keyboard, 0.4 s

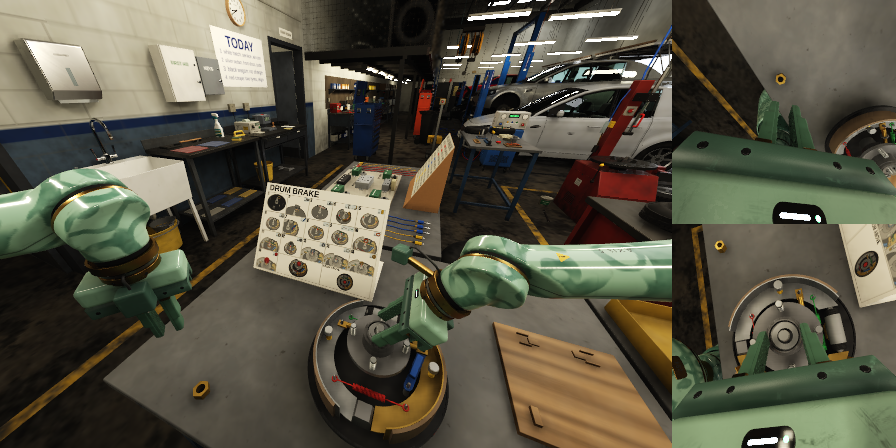R 86 367 255, -53 82 20, 35 0 94, 44. L -272 325 230, 0 100 1, 89 -1 46, 16. Base. Head 0 31. Camera 1394, 0 51 86, 100 0 0

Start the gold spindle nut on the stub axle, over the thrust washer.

R> d9 r17 s3 L> a2 f23 s2 q11 z29
